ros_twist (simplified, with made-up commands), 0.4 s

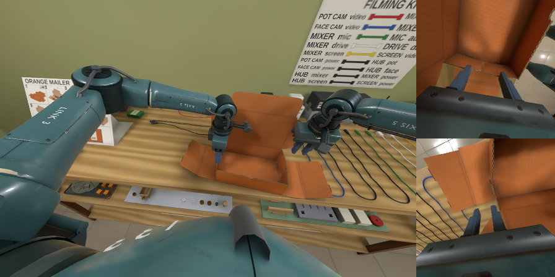R 503 -237 127, 15 -1 -99, -1 100 -1, 24. L 465 50 83, 0 1 -100, -100 1 0, 63. Base. Head 12 44. Camera 107 18 509, 70 15 -70, 21 -98 0

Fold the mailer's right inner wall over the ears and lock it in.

right_twist: {linear: {x: -0.032, y: -0.283, z: 0.009}, angular: {x: -0.06, y: 0.20, z: -0.04}}
right_gripper: {position: 0.082}
left_twist: {linear: {x: 0.000, y: 0.000, z: 0.000}, angular: {x: 0.00, y: 0.00, z: 0.00}}
left_gripper: {position: 0.062}
cmd_vel: {linear: {x: 0.000, y: 0.000}, angular: {z: 0.000}}
head: {pan: 0.00, tilt: 0.00}
